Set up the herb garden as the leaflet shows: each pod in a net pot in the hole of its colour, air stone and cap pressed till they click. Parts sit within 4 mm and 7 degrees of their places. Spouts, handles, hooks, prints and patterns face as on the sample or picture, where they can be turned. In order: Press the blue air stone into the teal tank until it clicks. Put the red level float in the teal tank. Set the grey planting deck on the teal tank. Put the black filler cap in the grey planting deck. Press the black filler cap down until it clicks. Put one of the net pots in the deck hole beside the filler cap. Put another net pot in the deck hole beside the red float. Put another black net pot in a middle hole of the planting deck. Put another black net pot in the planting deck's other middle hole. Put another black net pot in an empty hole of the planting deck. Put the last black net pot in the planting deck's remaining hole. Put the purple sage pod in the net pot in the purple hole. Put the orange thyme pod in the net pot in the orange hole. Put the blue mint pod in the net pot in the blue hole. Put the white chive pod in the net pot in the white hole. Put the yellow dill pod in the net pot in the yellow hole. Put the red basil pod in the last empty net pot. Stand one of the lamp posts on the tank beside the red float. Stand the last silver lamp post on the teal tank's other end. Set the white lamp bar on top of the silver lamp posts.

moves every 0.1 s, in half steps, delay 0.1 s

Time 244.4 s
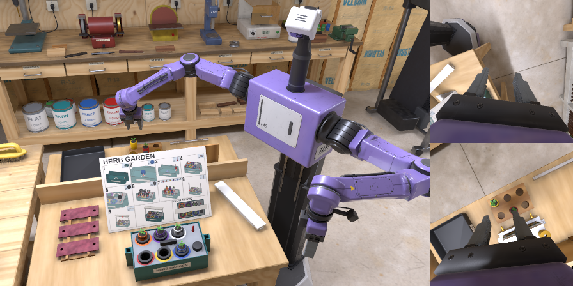C536 R411743607501593537600500499048e475674638 L576713417500600500475500403055e656665443

R467576570501538502500
R478566544501524502500
R488546520
R497528506498504501500
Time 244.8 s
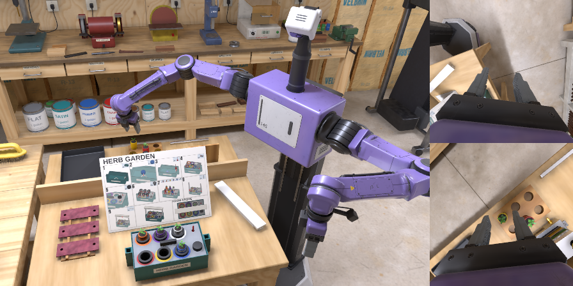C536 R405757621510593537597500475048e471674632 L576713417500600500475500403055e656665443

hold
hold
hold
hold
R499520498e497510495 Le500498500
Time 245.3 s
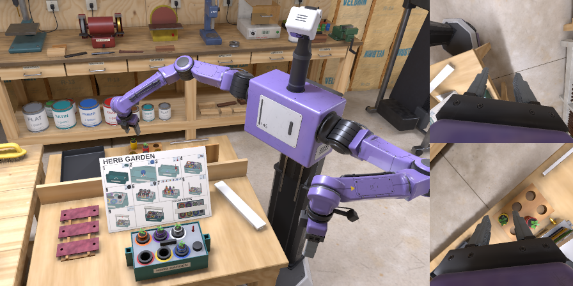C536 R405760622510593536596500473048e470674630 L576713417500600500475500403055e656665443

R501540497
R502560499
R500564500
R500556500
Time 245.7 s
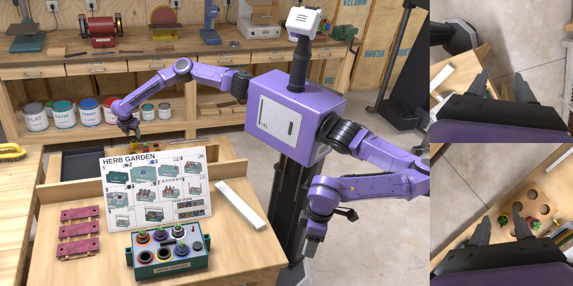C536 R405766621510593536596500473048e469676628 L576713417500600500475500403055e656664443

R500544500501498502500
R500524500
R500510500
hold
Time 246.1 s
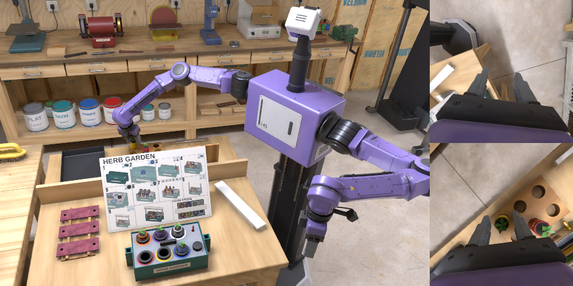C536 R405775621510593536597500474048e467679623 L576713417500600500475500403055e656664443

hold
hold
R500500500500500500479
hold
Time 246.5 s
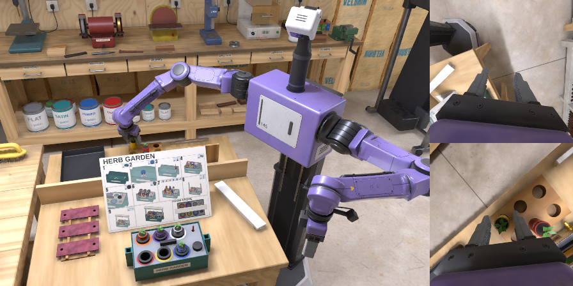C536 R405775621509593536597500474048e467679623 L576713417500600500475500403055e656664443

hold
hold
R500486500
R500464500
R500434500
